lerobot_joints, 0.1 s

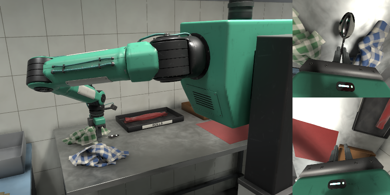R joints 95 50 -111 98 92 -73 -63, 597 -296 183, -1 0 -100, 94 35 -1, 20. L joints 81 52 -111 96 81 -63 -46, 569 320 57, 1 -1 -100, -100 7 -1, 7. Torso joints 782. Base. Camera -508 642 567, 85 -46 -27, -48 -87 -3
{"right_j1.pos": 95.3, "right_j2.pos": 49.7, "right_j3.pos": -110.8, "right_j4.pos": 97.8, "right_j5.pos": 91.6, "right_j6.pos": -73.2, "right_j7.pos": -63.1, "right_grip.pos": 18, "left_j1.pos": 81.1, "left_j2.pos": 51.6, "left_j3.pos": -110.5, "left_j4.pos": 96.0, "left_j5.pos": 80.7, "left_j6.pos": -62.8, "left_j7.pos": -46.4, "left_grip.pos": 7, "t1.pos": 781.6, "forward.pos": 0.0, "left.pos": 0.0, "turn_left.pos": 0.0}

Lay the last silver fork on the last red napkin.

{"right_j1.pos": 95.3, "right_j2.pos": 49.7, "right_j3.pos": -110.8, "right_j4.pos": 97.8, "right_j5.pos": 91.6, "right_j6.pos": -73.2, "right_j7.pos": -63.1, "right_grip.pos": 18, "left_j1.pos": 84.2, "left_j2.pos": 51.5, "left_j3.pos": -110.6, "left_j4.pos": 99.2, "left_j5.pos": 81.8, "left_j6.pos": -65.3, "left_j7.pos": -43.9, "left_grip.pos": 6, "t1.pos": 781.4, "forward.pos": 0.0, "left.pos": 0.0, "turn_left.pos": 0.0}
